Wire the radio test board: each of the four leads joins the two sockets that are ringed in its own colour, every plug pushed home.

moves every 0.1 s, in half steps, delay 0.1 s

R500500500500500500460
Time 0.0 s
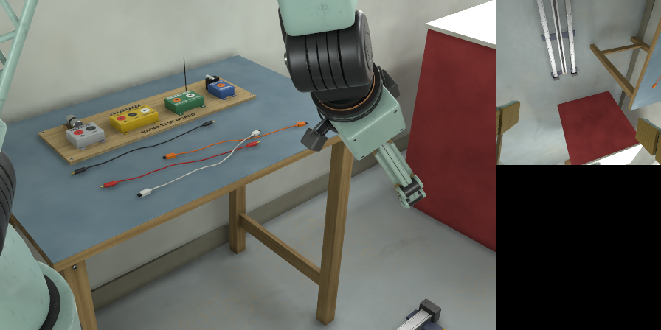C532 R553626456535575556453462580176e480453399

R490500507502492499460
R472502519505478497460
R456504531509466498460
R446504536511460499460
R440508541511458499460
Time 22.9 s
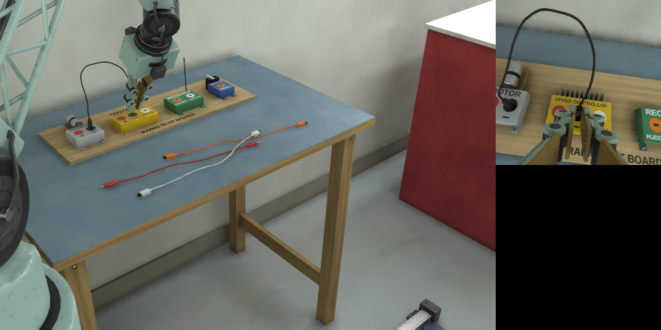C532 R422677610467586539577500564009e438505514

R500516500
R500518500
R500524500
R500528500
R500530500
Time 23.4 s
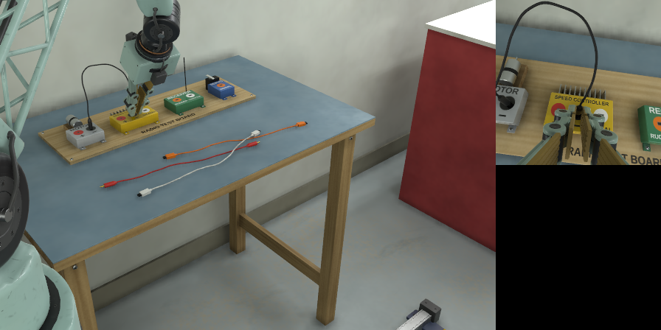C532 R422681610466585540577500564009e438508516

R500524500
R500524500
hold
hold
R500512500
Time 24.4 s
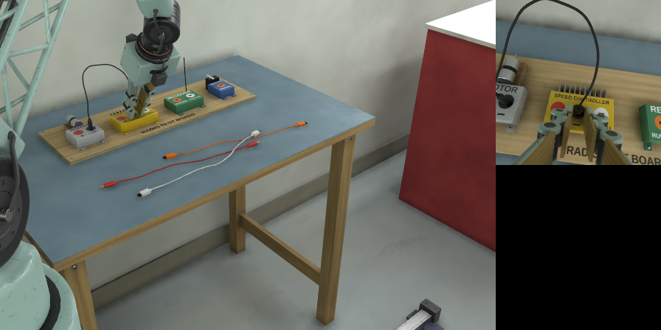C532 R422681610467586539577500564019e438508516

hold
R504480493496504501500
R511462484491508502500
R515448469482516503500
R518452459478520504500
R521458450474524505500
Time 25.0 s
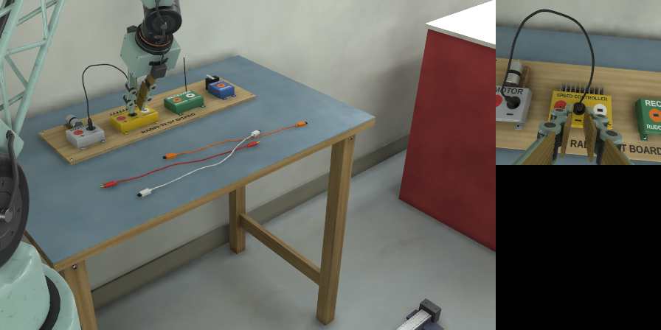C532 R424674607468588536580505559019e438502512

R523464442472526504511
R522474438469526506500
R520478437467524505500
R521484435465522505500
R518490437465522507500
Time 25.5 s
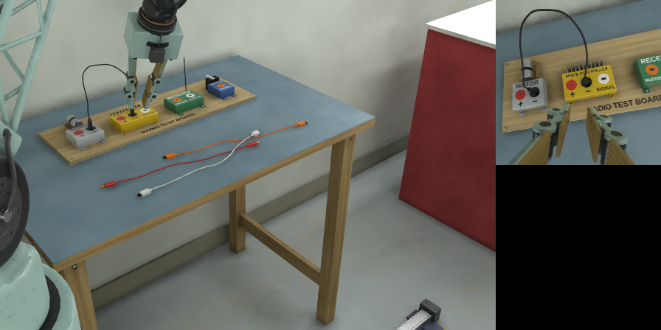C532 R429665593471593522591520537030e439493504

R517494434465522507500
R517498434465520507500
R514502435463520506500
R516506436463520506500
R514508437463518506500
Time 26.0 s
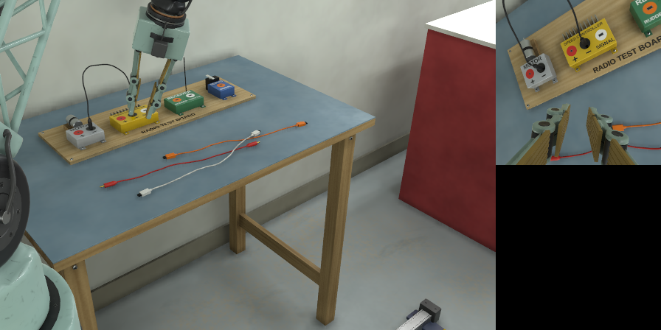C532 R433664577468595502594532511030e442492503

R514508435463518506500
R514510437463518506500
R513514439463518506500
R513516441463518506500
R513516441463520506500
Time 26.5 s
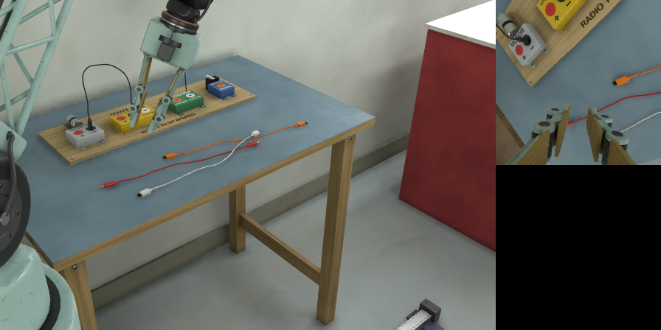C532 R437666561462590480592535484030e448498506

R512518445465520507500
R511518447465518507500
R509520448463518506500
R509520453463518506500
R508522457465518507500
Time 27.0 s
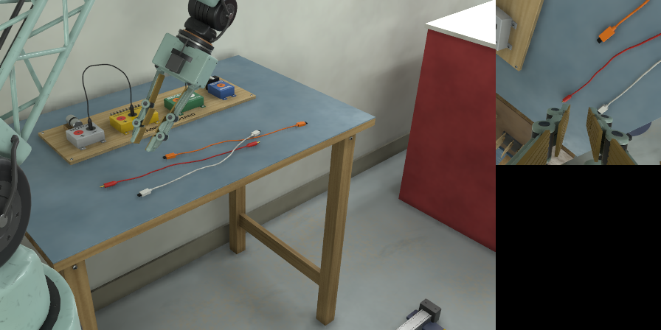C532 R440670547452579461585531458030e457509512

R507524460465518507500
R508524465465518505500
R507524469465518505500
R503524474465518505500
R504524480465518505500
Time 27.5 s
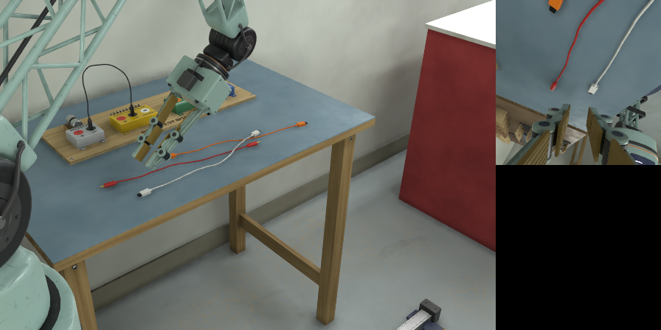C532 R442676537442563449575517436030e466525518

R502524486465518507500
R501524490467518505500
R499518496478512504500
hold
hold
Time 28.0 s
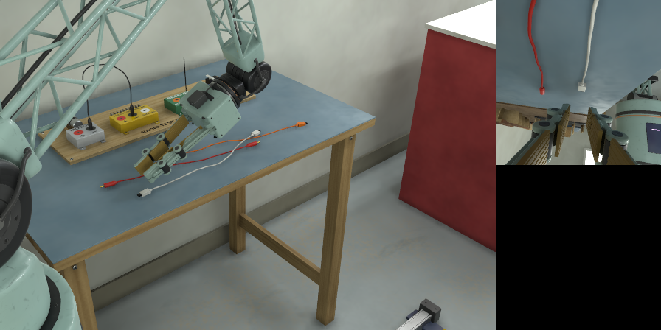C532 R443681534432545443564500423030e474543524

hold
R500520500500496500493
R500540500500492500500
R500546500
R500536500
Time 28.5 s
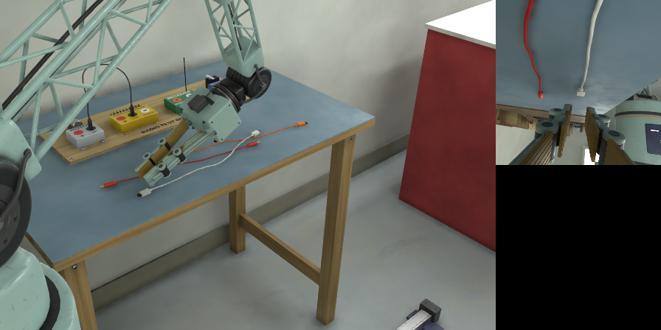C532 R443687534433545440566500425023e474550526

R500524500
R498516501
hold
R500504500
hold
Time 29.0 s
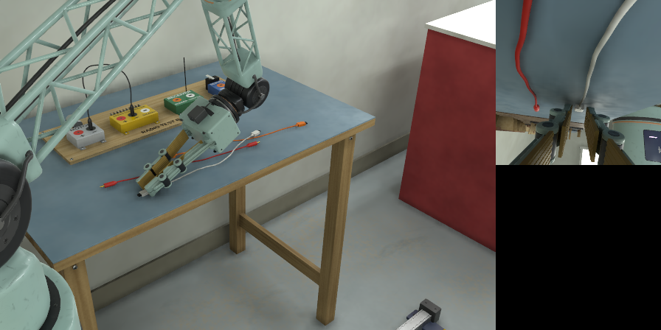C532 R443691534433545440567500425023e474553527

R500502500500500500477
hold
hold
R501500498
hold
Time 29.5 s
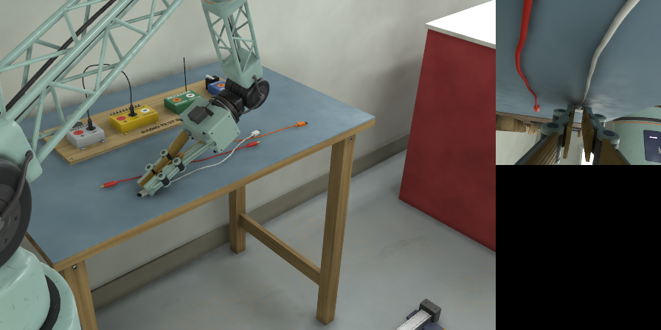C532 R442691534433544440567500425013e474553527

hold
hold
R500484506509494498500
R498466514517490499500
R496454528526484497500
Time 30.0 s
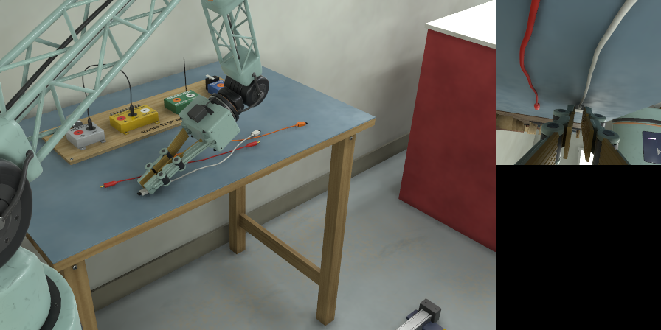C532 R443690534434547440568503427012e474552527

R495454540532482499500
R494458550534478499500
R493460552534480499500
R492464558534480497500
R491466560536480498500
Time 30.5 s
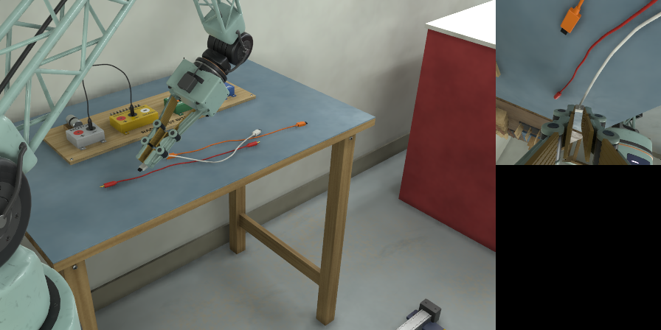C532 R441678546445563446580520443012e464533524

R490468564536480498500
R489470566536480498500
R491472568535482500500
R490472570535482500500
R492474571536480498500
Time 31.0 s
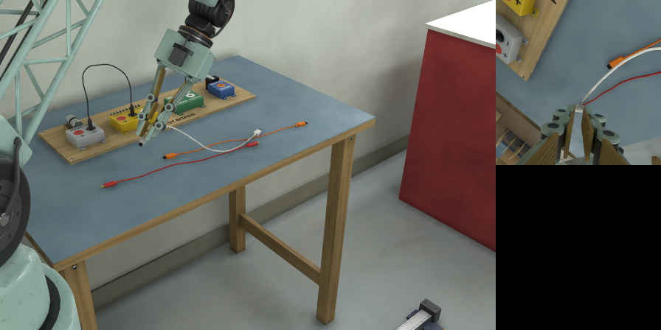C532 R438671563455579458588534468012e454520520

R490476572536480498500
R488480571536480498500
R489482574536482498500
R490484572536482498500
R490488572537482496500
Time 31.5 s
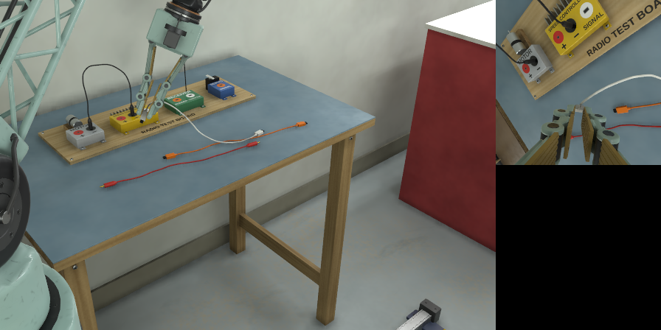C532 R436665581462589476592538496012e447511516

R488492569538480496500
R489492568538480496500
R489496566538480496500
R490502564537482496500
R491508560537480496500
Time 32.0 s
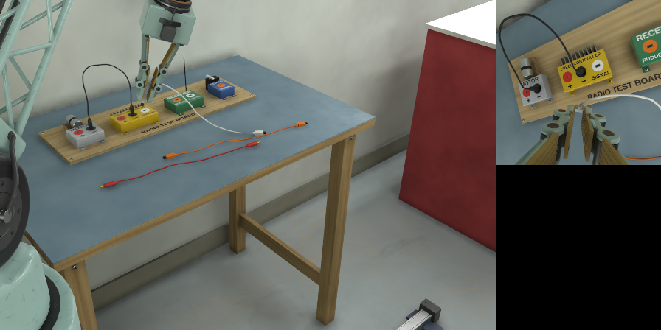C532 R433663599467594498591533525012e442506514

R492510556537480496500
R492516550535480493500
R494520544536480492500
R493524538536478492500
R496528530534478491500
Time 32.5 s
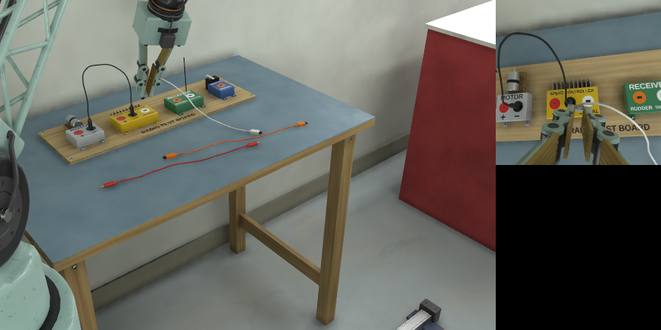C532 R430666613470593520585517550012e439505514

R498532520530480490500
R501532513526482491500
R501522504516490494500
R502510501507496498500
hold
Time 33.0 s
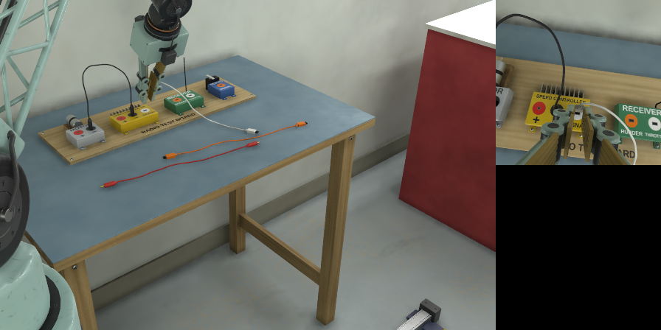C532 R430673617472589535577499564012e439506514

hold
R501516498
R501526498
R500530500
R500520500
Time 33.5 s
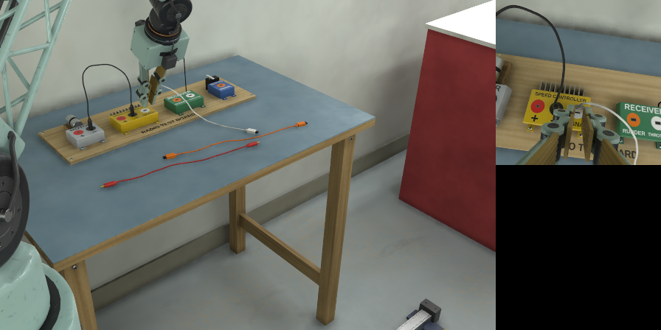C532 R430676617472590534576499564012e439507515

R500514500
R500514500
R500516500
R500522500
R500530500
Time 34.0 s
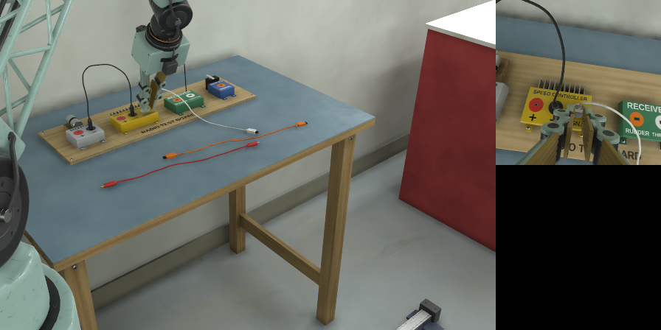C532 R430679617471589535576499565012e440510517

R500534500
R498530499
hold
hold
R500512500
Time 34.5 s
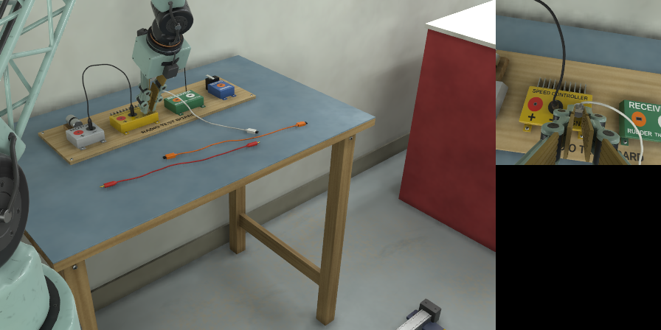C532 R430681617471589536576499565012e440511518

R500504500497502497510
R500502500497502497509
hold
R500500500
hold
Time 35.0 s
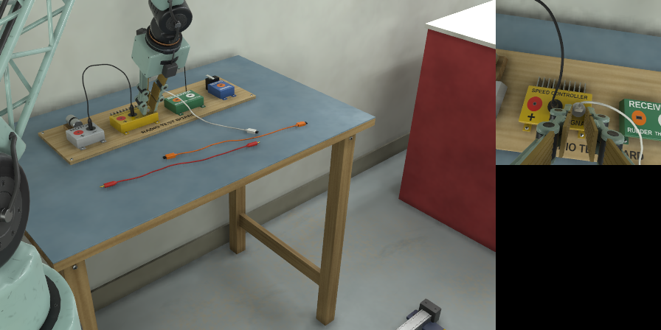C532 R430681617472589535577499564022e440511518

hold
hold
R506480495497496497500
R513460491493494496500
R526448489488490492500
R537452488483488487500
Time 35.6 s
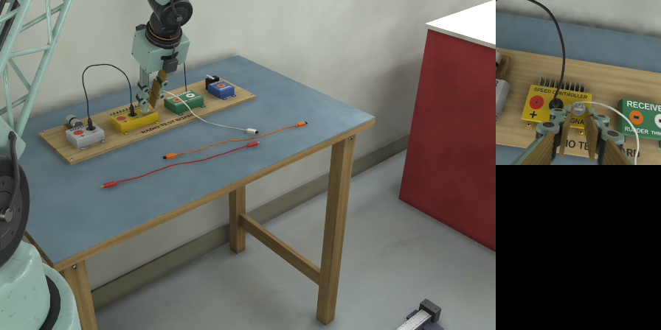C532 R431677616473591532575499566022e439508516

R548458487480486484500
R558458486477484479500
R568464486474484476508
R574474488473484471500
R578484489474486468500
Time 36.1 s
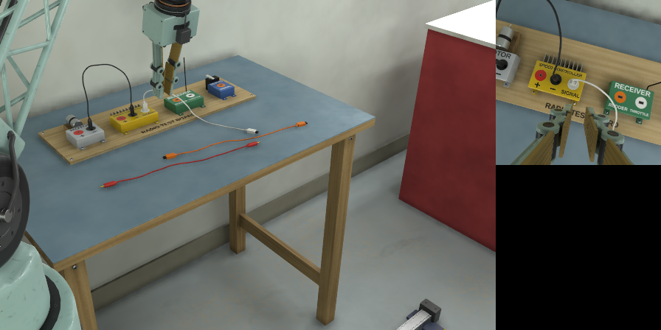C532 R444666612483598514567501575023e440505514

R580494490477488464500
R579502492477488464500
R579508494478490462500
R576512495478490460500
R572516496478490460500
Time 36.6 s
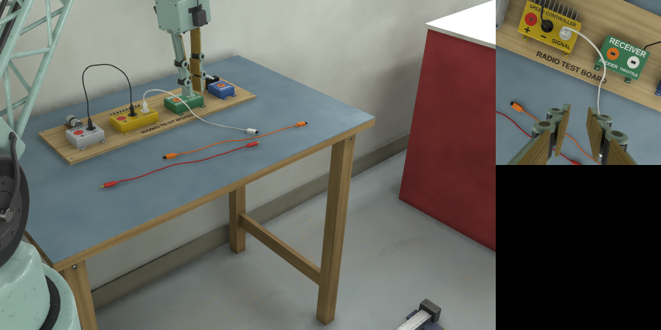C532 R464664610510599493558500582030e438513520

R572518496478490460500
R572522496478490460500
R566526496479490458500
R559528496481490459500
R555530497481490459500
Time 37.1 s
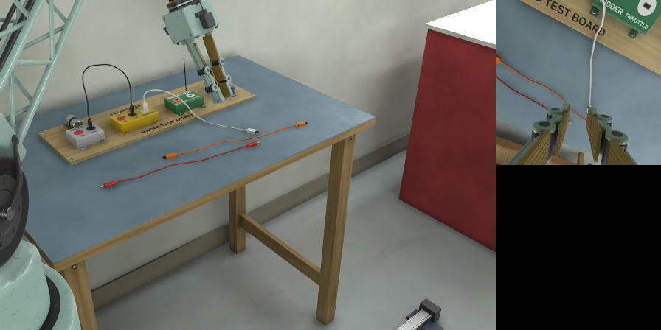C532 R483668609540589478551499586030e434529529

R553530497481490459500
R544534498481490459500
R534534499479488458500
R527534499479488458500
R519534499481488459500
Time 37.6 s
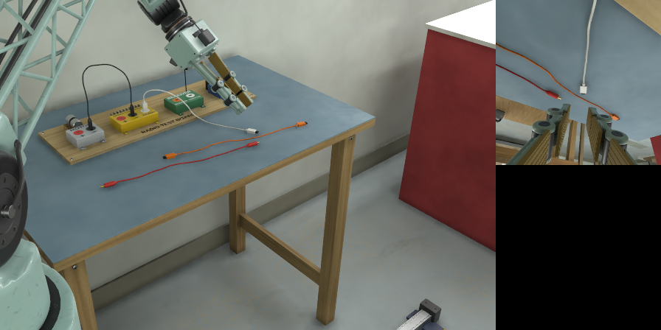C532 R495676608567567469543499590030e429551539

R511530499485490466500
R502518501492494479500
hold
R501500498
hold
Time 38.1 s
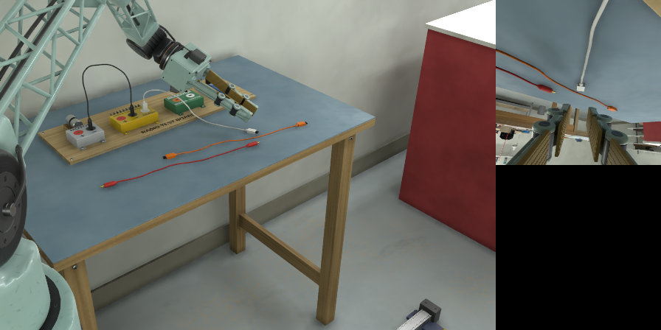C532 R498681608582548467538500593030e423568543

hold
R498522499498496499493
R499542498498492499500
R499548498
R500536500
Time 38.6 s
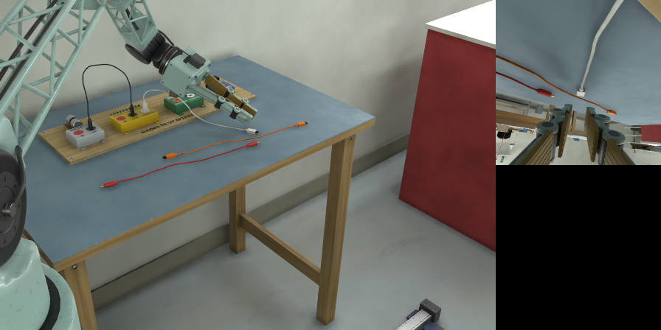C532 R498685608582547469535500594023e423570544

R499524502
R500518500
hold
hold
hold
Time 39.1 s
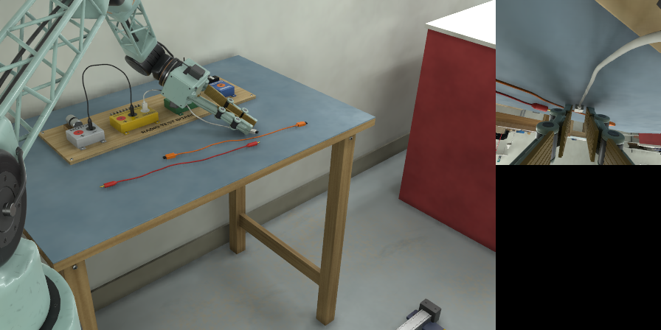C532 R498691608583547469534500594023e422574545

R500500500502500501477
hold
hold
hold
hold
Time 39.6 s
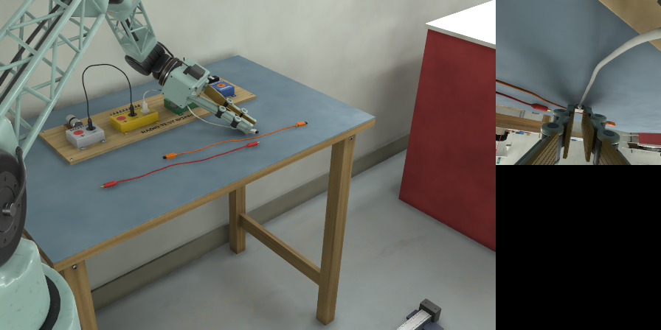C532 R498691608583547470534499594013e422573545

hold
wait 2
R498482501503502505500
R493462504505504510500
R488440507510506517500
R484426512514508523500
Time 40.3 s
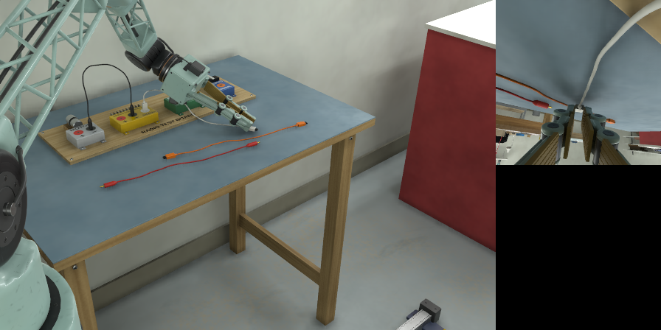C532 R497688608582549470535499594012e423569544

R479412515517510528500
R472400523520510531500
R466396530522512533500
R463398535523512536500
R457406540523510536500
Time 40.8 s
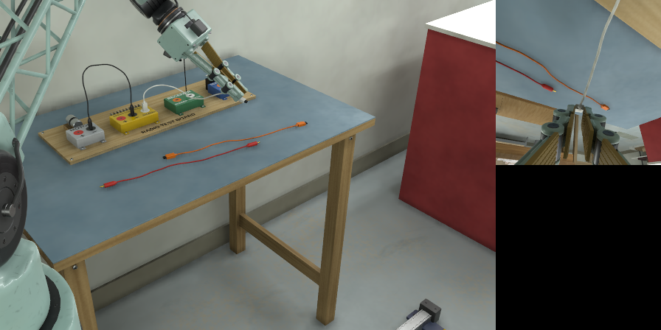C532 R491665613567570474542493590012e426542536

R454412545526508534500
R453418547526508532500
R453428547526508534500
R453440549527508537500
R452450551527508537500
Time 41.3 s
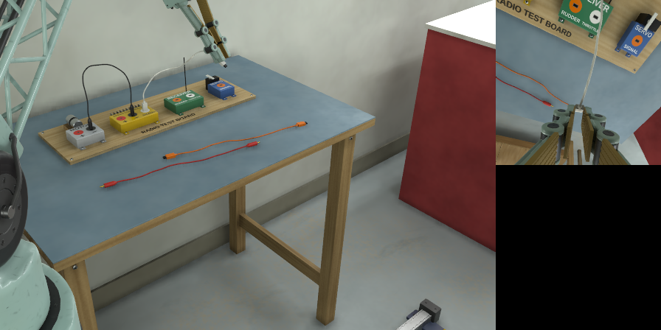C532 R478642625539591489553488584012e431520525

R453462549527508535500
R455474547526508534500
R458490544525508536500
R459506542526508539500
R464526538526508539500
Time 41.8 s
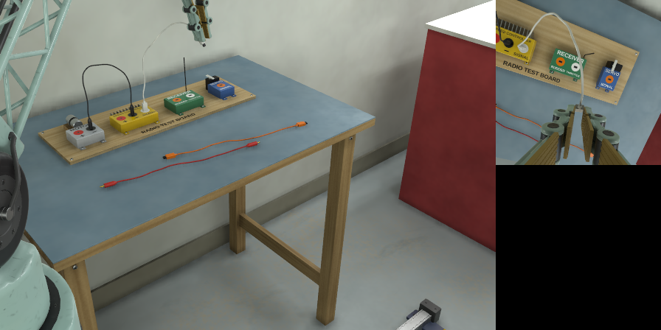C532 R467635636515599505562487578012e436515521

R470542531524510538500
R476566526524510538500
R482588518522510538500
R491602508522510533500
R502604501519510528500
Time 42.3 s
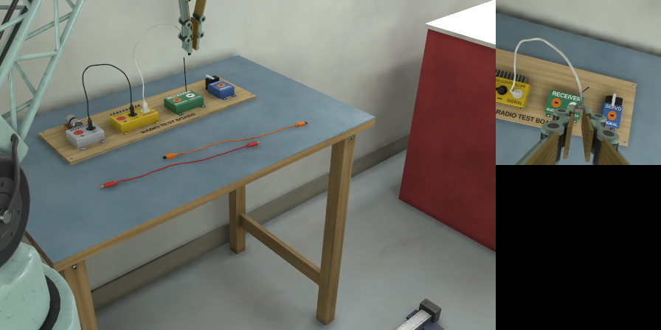C532 R458650644483595525572494569012e448518520

R506594493514508523500
R509580490510506517500
R507564491507504512500
R506546493504504507500
R504524495
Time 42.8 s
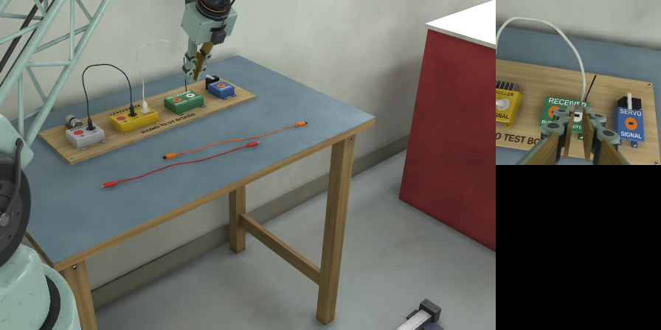C532 R460671642470589535576500564012e457526522

hold
hold
R500500500
hold
R500506500
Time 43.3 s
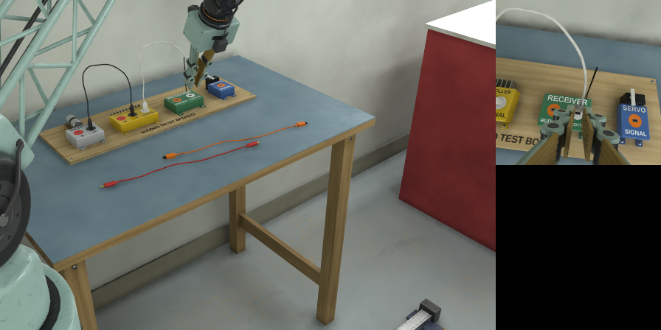C532 R460673642470588536577500564012e457526522

R500516500
R500526500
R500526500
R500518500
R500514500
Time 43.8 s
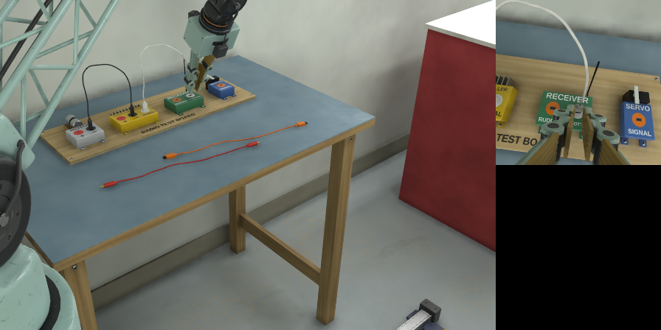C532 R460677642470588536577500564012e457529524

R500516500
R500518500
R500522500
R500526500
R500526500
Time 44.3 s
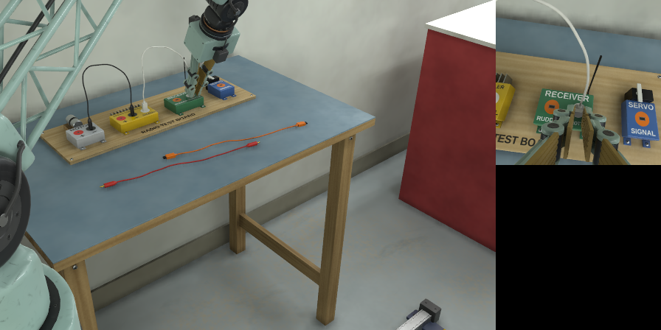C532 R460680642470588536577500564012e458531525

hold
hold
R500514500
R500504500497502497510
R500500500497502497509
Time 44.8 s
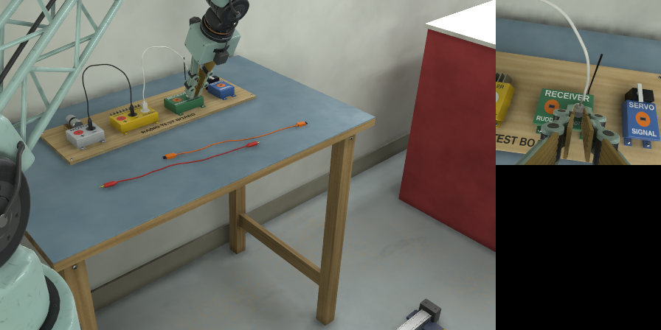C532 R460681642469588537577500564012e458531524

hold
hold
hold
hold
hold
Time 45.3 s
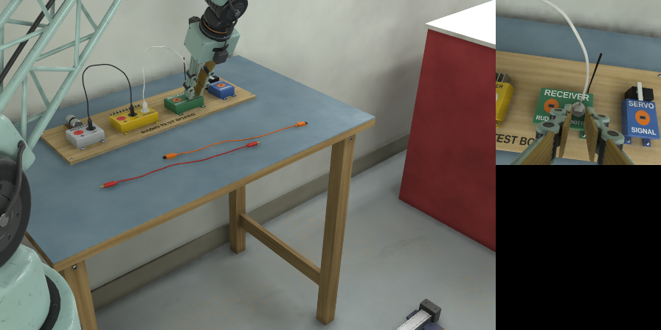C532 R460681642470588536577500564022e458531524

hold
R502480492496504501500
R504460485489510501500
R506446471482518503500
R505450460476524505500
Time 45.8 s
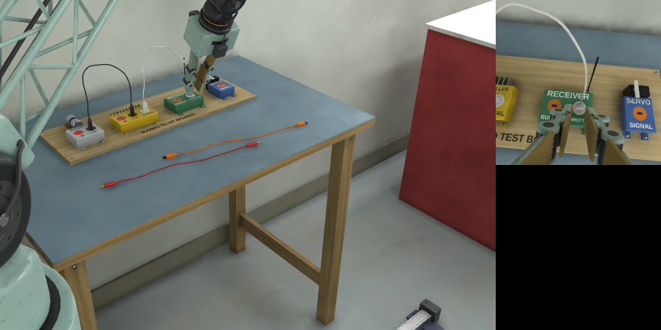C532 R461675640471590534580503560022e457528523

R505456454471526506500
R502462451469526506508
R500472448467528505500
R497480445467528505500
R497484445467526505500
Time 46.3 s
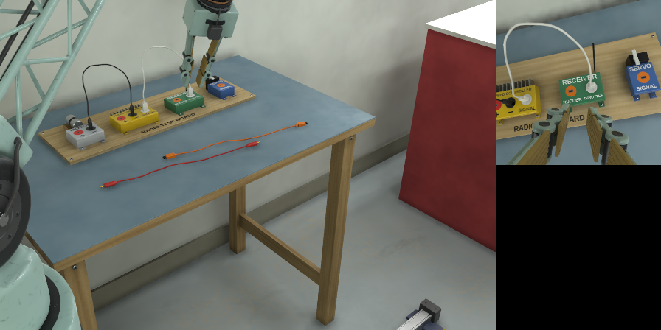C532 R461665626473595517592520533030e455518518

R497488445467524507500
R495494444467524507500
R495498444466526509500
R493502444466524509500
R493504444466524511500
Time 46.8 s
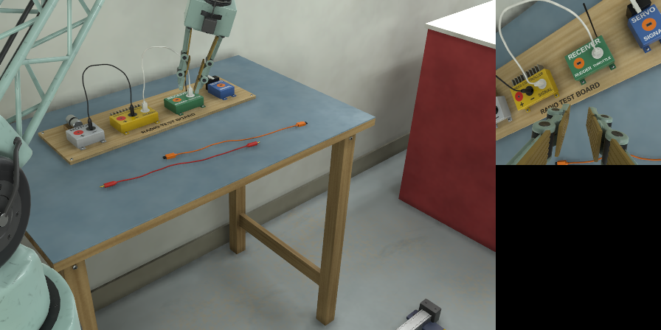C532 R460663613470595500595530506030e455518518

R491508445466524511500
R491510445466524511500
R491512445466524511500
R493514446466524509500
R492516448466524511500
